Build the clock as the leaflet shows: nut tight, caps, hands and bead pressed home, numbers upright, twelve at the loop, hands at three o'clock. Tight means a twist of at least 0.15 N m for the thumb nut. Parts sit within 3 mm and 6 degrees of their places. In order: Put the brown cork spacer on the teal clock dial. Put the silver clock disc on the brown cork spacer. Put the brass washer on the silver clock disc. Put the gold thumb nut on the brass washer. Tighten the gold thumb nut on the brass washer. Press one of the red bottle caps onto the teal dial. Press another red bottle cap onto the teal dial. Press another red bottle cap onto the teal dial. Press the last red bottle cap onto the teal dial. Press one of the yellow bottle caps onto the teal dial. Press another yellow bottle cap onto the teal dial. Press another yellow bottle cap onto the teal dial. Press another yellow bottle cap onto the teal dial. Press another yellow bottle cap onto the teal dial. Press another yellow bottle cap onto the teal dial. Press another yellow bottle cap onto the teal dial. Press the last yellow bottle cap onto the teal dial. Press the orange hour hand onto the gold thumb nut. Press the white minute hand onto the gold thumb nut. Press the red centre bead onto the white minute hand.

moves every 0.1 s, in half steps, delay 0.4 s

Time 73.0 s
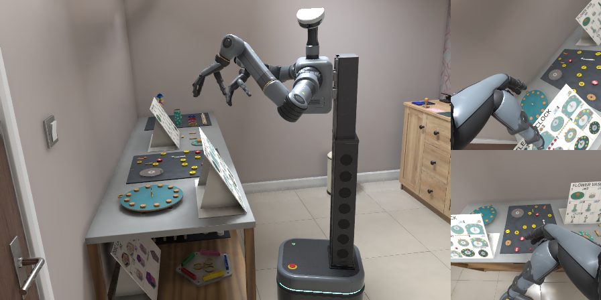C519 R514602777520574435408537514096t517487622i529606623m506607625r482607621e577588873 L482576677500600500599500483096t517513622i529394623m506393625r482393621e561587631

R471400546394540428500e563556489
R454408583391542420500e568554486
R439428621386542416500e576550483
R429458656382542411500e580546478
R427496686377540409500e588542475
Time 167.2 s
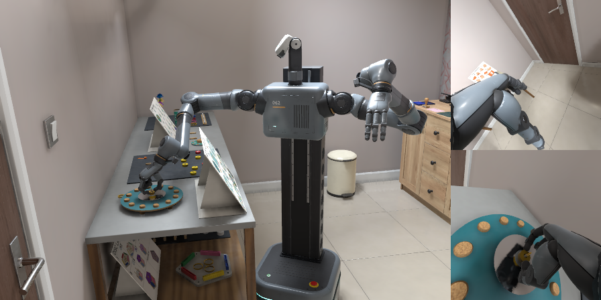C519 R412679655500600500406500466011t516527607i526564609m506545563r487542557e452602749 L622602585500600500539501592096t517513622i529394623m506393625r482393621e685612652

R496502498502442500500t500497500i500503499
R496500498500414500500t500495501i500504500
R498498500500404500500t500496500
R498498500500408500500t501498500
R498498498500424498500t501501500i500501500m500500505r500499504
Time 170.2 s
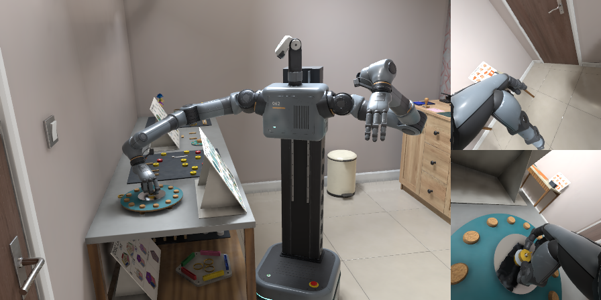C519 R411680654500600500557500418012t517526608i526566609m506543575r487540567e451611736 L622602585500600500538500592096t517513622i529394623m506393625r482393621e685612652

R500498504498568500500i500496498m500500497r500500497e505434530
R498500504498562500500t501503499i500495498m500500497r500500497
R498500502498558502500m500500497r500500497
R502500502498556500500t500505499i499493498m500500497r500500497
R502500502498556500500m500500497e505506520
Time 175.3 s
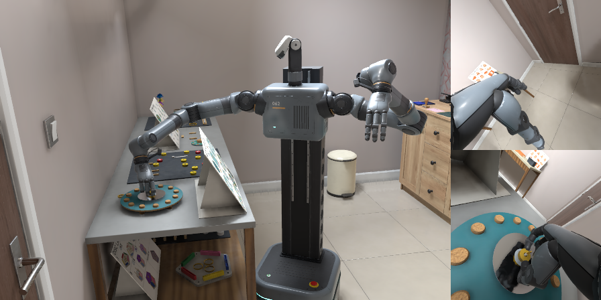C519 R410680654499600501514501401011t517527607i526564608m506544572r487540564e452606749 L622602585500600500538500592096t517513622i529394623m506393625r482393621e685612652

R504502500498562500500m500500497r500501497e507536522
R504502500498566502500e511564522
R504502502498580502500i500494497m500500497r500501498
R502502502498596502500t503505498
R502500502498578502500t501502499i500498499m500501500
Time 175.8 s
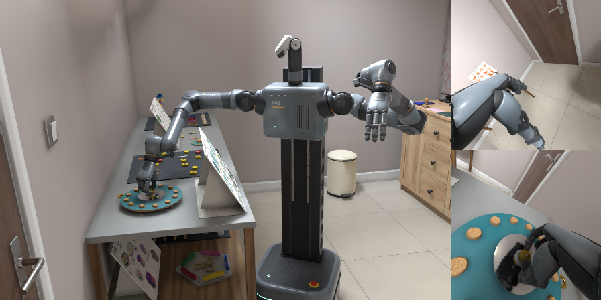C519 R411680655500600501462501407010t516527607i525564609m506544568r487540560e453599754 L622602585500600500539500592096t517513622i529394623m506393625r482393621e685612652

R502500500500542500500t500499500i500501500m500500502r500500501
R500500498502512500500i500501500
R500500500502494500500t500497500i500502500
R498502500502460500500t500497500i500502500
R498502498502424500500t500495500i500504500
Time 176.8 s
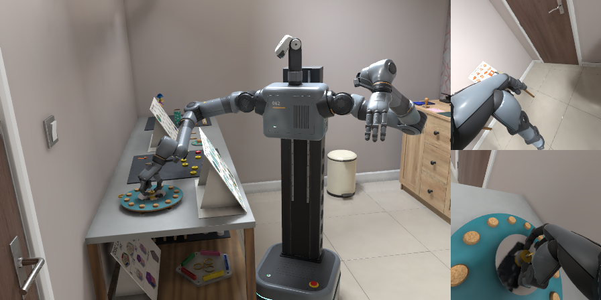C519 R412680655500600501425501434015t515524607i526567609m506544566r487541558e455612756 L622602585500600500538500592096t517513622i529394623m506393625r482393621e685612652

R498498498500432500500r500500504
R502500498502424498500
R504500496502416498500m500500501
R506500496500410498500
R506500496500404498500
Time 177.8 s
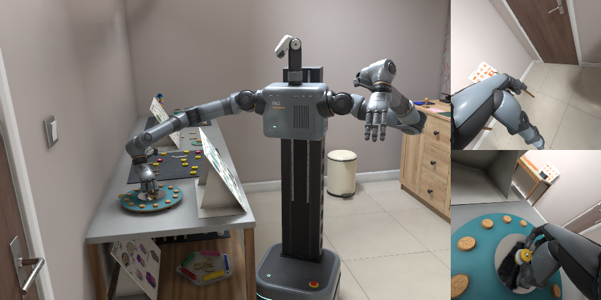C519 R411680654500600499555499417018t517523607i526570610m506544574r487540566e452616737 L622602585500600500539501592096t517513622i529394623m506393625r482393621e685612652

hold
hold
Re494480500
Re492466500
R498498502e492462498
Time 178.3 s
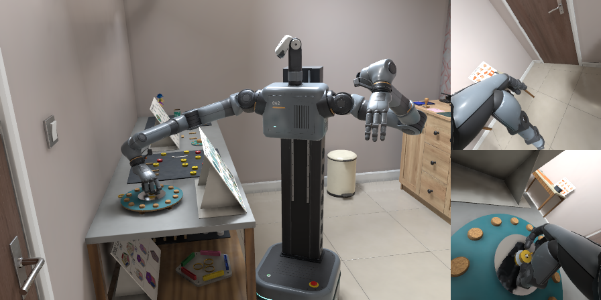C519 R412680654500600500566500425018t517523607i526570610m506544574r487540567e452617732 L622602585500600500538500592096t517513622i529394623m506393625r482393621e685612652

Re494466496
Re496468494
Re496468490
R498498500e498468490
Re498484492
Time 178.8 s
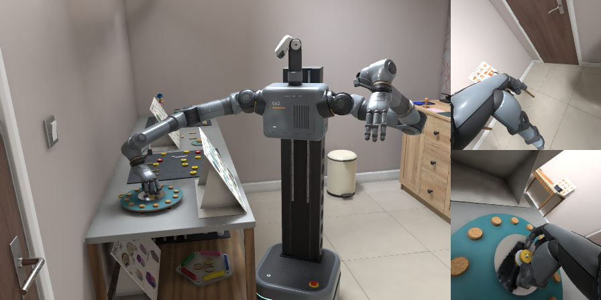C519 R412680654500600500566500425018t517523607i526570610m506544574r487540567e451612732 L622602585500600500538500592096t517513622i529394623m506393625r482393621e685612652

hold
hold
hold
hold
R502500500500506500500t500504500i499495499
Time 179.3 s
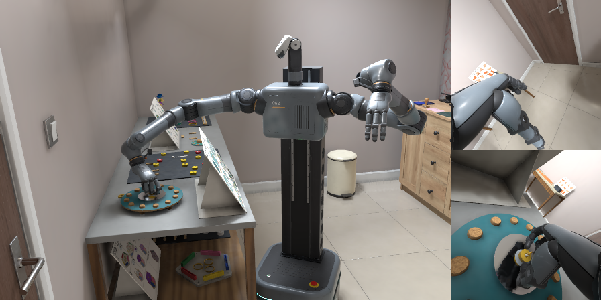C519 R412680654500600500566500425018t517523607i526570610m506544574r487540567e450604730 L622602585500600500539500592096t517513622i529394623m506393625r482393621e685612652

R500500500500512500500t500505500
R500500500498514500500i499495499
R500498500498514500500i499495500
R500498500500518500500t501499500i500499500
R498500500500528500500t501501499i500497499m500500498r500500498
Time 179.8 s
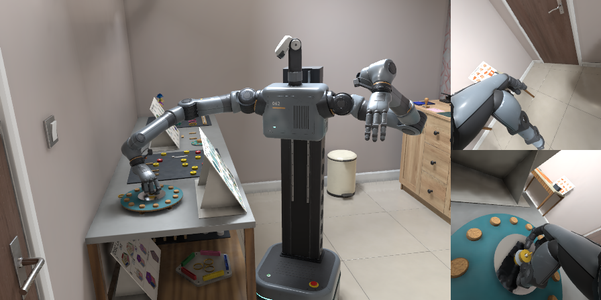C519 R412680654500600500564500423015t517524607i526568609m506544574r487540567e450604730 L622602585500600500538500592096t517513622i529394623m506393625r482393621e685612652

R498500502500558502500t502504498i500496497m500500497r500500497
R498500504500584502500t501505498e504434554
R500498506498578500500t501506498i500494498m500500497r500500497
R500498504498562500500m500500497r500500497
R500500502500550500500t501505499m500500497
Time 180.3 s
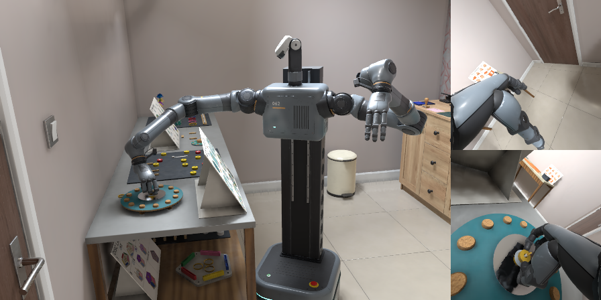C519 R411680653499600500539501408011t517526607i526564608m506544573r487540565e450599739 L622602585500600500538500592096t517513622i529394623m506393625r482393621e685612652

R498500502500548502500m500500497r500500497
R500500502498548502500m500500497
R502500500498546500500m500500497r500501497
R502500500498546500500
R502500500498546500500m500500497r500501498e501516512
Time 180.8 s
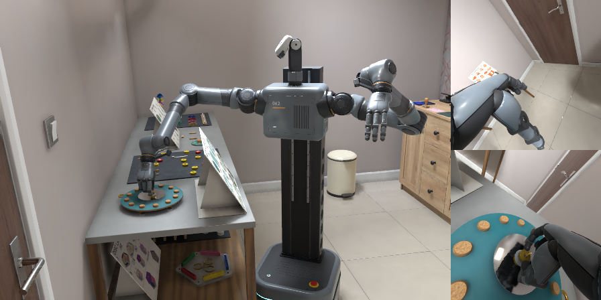C519 R411680655499600501482501402010t517527607i526564609m506544568r487540561e452588746 L622602585500600500538500592096t517513622i529394623m506393625r482393621e685612652

R502500500498548500500
R502500500498566500500
R502500502500588500500m500501499r500501499
R502500500498604500500
R502500500498606502500
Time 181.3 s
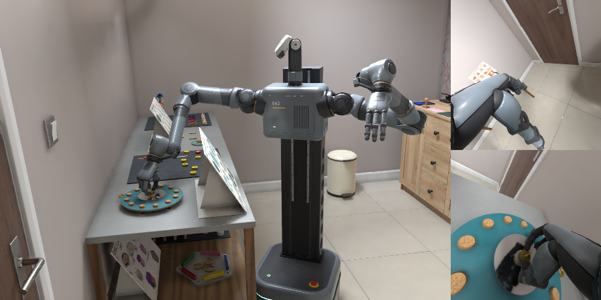C519 R412680655500600501443500418010t516527607i526564609m506544564r487542557e452589750 L622602585500600500539500592096t517513622i529394623m506393625r482393621e685612652

R502500500500582502500t501502499i500497499
R502500500502544500500t500499500i500501500m500499500r500499501
R500500500502514500500
R498500500502496500500t500498500i500502500
R498500500502464500500t500497500i500502500
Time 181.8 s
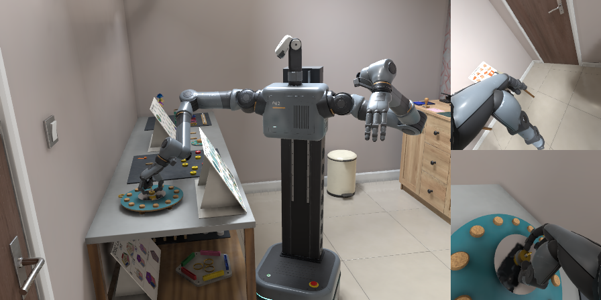C519 R412680656500600500401500486010t516527607i526564609m506545563r486542557e451599744 L622602585500600500539500592096t517513622i529394623m506393625r482393621e685612652

R496500500502428500500t500495501i500504500
R496500500500408500500
R498500500500402498500t500498500i500503500m500500501
R498500500500414500500t501500499m500500506r500499504
R498498498500432500500m500501507r500499505
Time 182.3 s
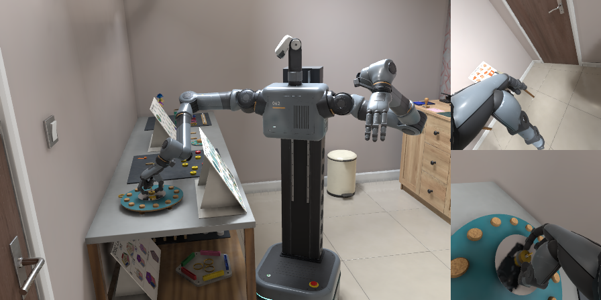C519 R412680655500600501403500474014t515525607i526567609m506544563r487541558e451598744 L622602585500600500538500592096t517513622i529394623m506393625r482393621e685612652

R496498498500444500500t502501500m500501507r500499506
R498498498500446498500m500500506r500500505
R498500500500450500500r500500504
R500500498500452500500m500500503
R502502498502452500500
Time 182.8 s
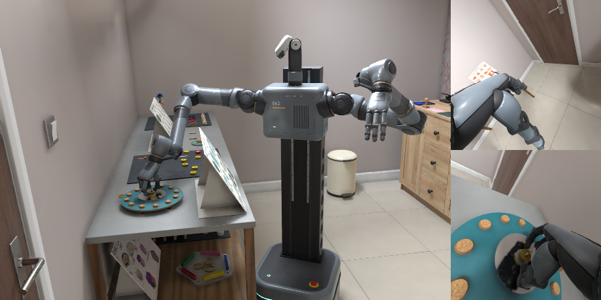C519 R412680655499600501447500415019t516522607i526570609m506544569r487540561e452590750 L622602585500600500538500592096t517513622i529394623m506393625r482393621e685612652

R504500498502448500500m500500501r500500501
R504500498502436500500e493550482 Le500498500
R504500498500422498500
R502502500500412498500
R502500498500406498500
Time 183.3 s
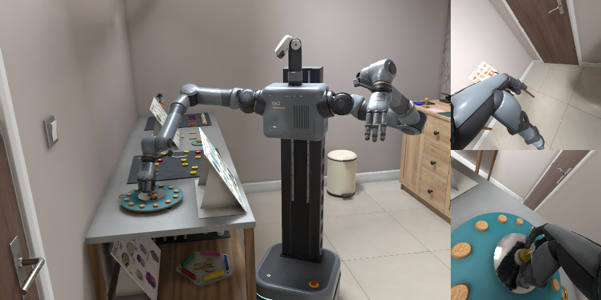C519 R411680654499600501495500400018t517523608i526570609m506544574r487540566e451591746 L622602585500600500539500592096t517513622i529394623m506393625r482393621e685612652

R502500498502428500500
R502500498502466500500
hold
hold
hold
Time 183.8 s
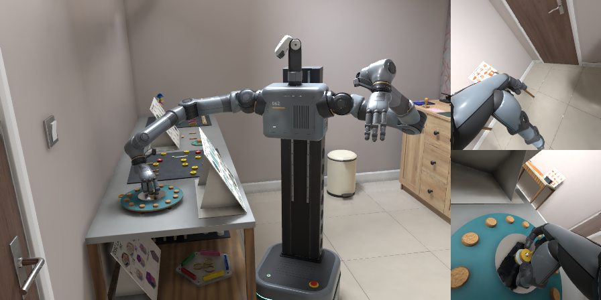C519 R412680654500600499563499422018t517523608i526570609m506544575r487540567e450607733 L622602585500600500538500592096t517513622i529394623m506393625r482393621e685612652

R500500500
Rt500503500i500496500
R500498500500506500500t500505500i500495500
R500498500500512500500i500495500
R498498500500514500500i500494500
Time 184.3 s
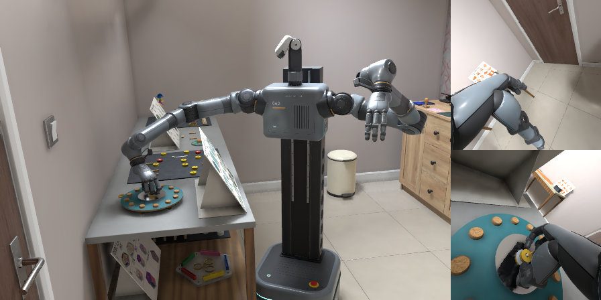C519 R412680654500600500566500425018t517523608i526570609m506544575r487540567e450608732 L622602585500600500538500592096t517513622i529394623m506393625r482393621e685612652

R500500500500514500500t500498499i500499499
R500500500500518500500t500500499i500497498m500500499r500500499
R498500500500530500500t501503498i500496497m500500497r500500497
R496500502500560502500t501505498i500495497
R496500504500582502500i500495498m500500497r500500497
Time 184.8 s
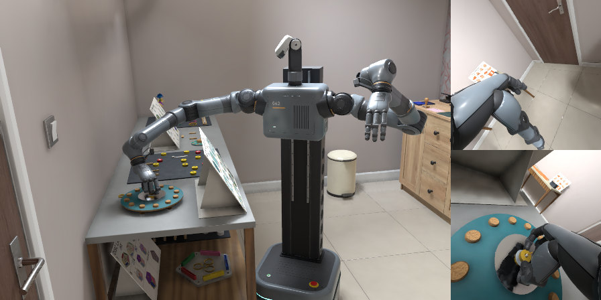C519 R412680654500600500559500419012t517526608i526565610m506544575r487540567e450606735 L622602585500600500538500592096t517513622i529394623m506393625r482393621e685612652

R498498504498578502500t500505499i499494498m500500497r500500497e506436544
R498500504498562500500m500500497r500500497
R498500502498554500500m500500497r500500497
R498500502498552500500m500500497r500500497
R500500502498552500500
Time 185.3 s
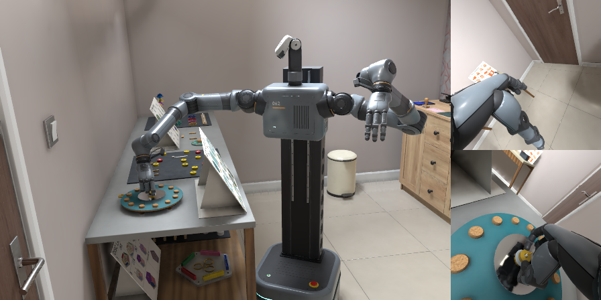C519 R411680654499600501515501401011t517527607i526565609m506544571r487540563e451599744 L622602585500600500538500592096t517513622i529394623m506393625r482393621e685612652

R502500502500552500500m500500497r500501497
R502500502500550500500e503510516
R502502500498556500500
R502502502498574500500t502504498m500501498r500501499e501534512
R502500502498594500500
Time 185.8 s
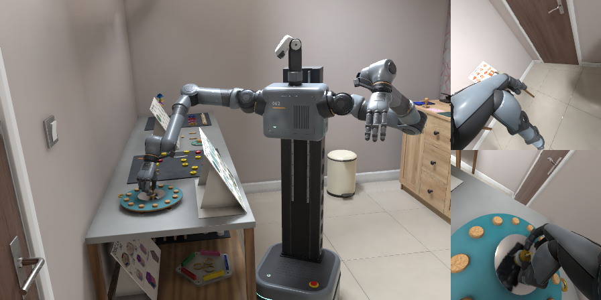C519 R411680655500600501462501408010t516527607i526564609m506544567r487541559e452590750 L622602585500600500538500592096t517513622i529394623m506393625r482393621e685612652

R502500502498604502500
R502500500500596502500t502503499i500495498
R502500500500564500500t500501500i500498500
R500500500500530500500t500499500i500501500m500500501
R500500500502506500500t500498500i500502500
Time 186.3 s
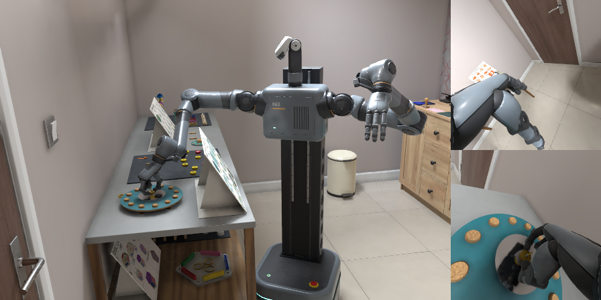C519 R412680655500600500410500456011t516528607i526565609m506545564r487542557e452599750 L622602585500600500538500592096t517513622i529394623m506393625r482393621e685612652

R498500500502484500500t500497500i500502500
R496500500502442500500t500497500i500503499
R496500500502410500500t500496500i500503499
R498500500500404500500i500503500
R500500500500412498500t500499500m500499503r500499503e505452512
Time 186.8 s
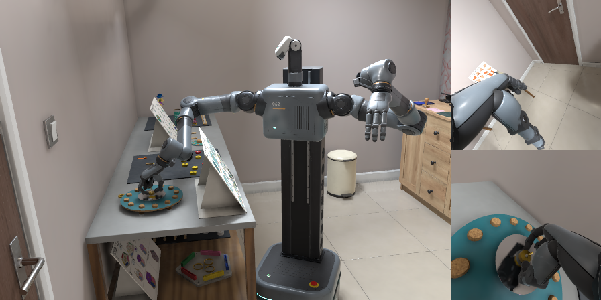C519 R412680655500600500402500479013t516526607i526566609m506545565r487542557e451605747 L622602585500600500538500592096t517513622i529394623m506393625r482393621e685612652

R498500498500420498500t501500500m500500505r500499505
R496498496500434500500m500500506r500499505
R498500500500444500500m500500506r500499506
R498498500500448500500m500499505r500499505
R500498498500446500500m500499504
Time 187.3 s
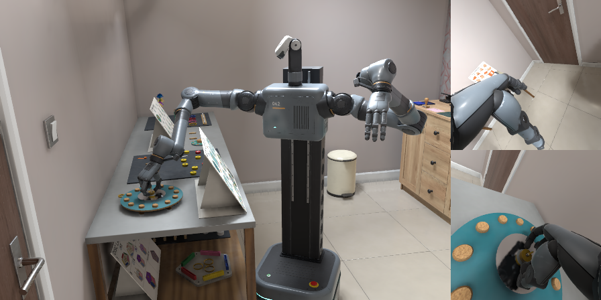C519 R412680655500600501441501419018t516522607i526570609m506544566r487542558e452594752 L622602585500600500539501592096t517513622i529394623m506393625r482393621e685612652

R504500496502440498500r500500502e495534484
R504500496502434498500e495560482 Le500502500
R504502498500430498500r500500501e497574476
R502502500500416500500
R502502500502400500500
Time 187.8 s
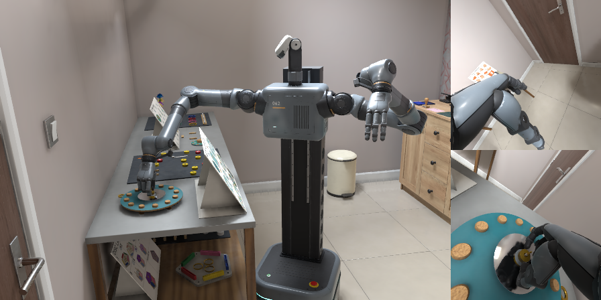C519 R411680654499600501495500400018t517522607i526570609m506543575r487540566e451595748 L622602585500600500539501592096t517513622i529394623m506393625r482393621e685612652

R504500498500422500500
R504500498500464500500
R500498500502492500500
hold
hold
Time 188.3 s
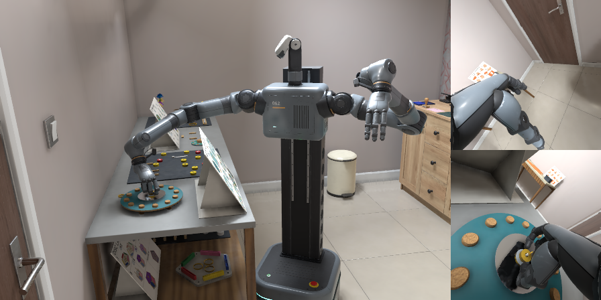C519 R412680653500600499563499423018t517522607i526570609m506543575r487540567e451612734 L622602585500600500538500592096t517513622i529394623m506393625r482393621e685612652

R498500500500506500500i500498500
R498498500500512500500t500505501i499495500
R498498502500514500500
R498498502500514500500t500504500i499495499
R500500502500518500500t500502500i500499500
